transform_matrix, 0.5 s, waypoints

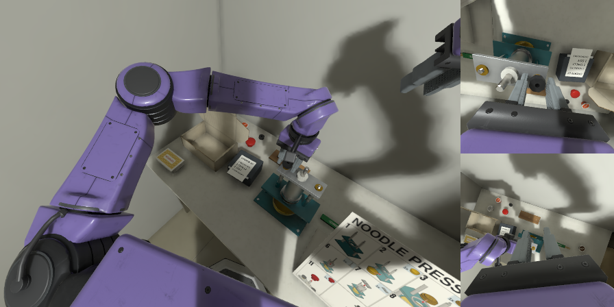R 500 -199 530, 50 6 -86, 11 -99 0, 28. L 472 -45 250, 0 0 -100, 39 92 0, 38. Base. Camera 121 25 693, 58 20 -79, 33 -94 0
right matrix: 0.859 0.114 0.499 0.500 0.100 -0.993 0.056 -0.199 0.502 0.002 -0.865 0.530; gripper: 0.028
left matrix: -0.922 0.388 0.002 0.472 0.388 0.922 0.002 -0.045 -0.001 0.003 -1.000 0.250; gripper: 0.038
base: 0.000 0.000 0.000

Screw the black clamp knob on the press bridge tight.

left matrix: -0.855 -0.519 -0.001 0.472 -0.519 0.855 0.004 -0.044 -0.001 0.004 -1.000 0.251
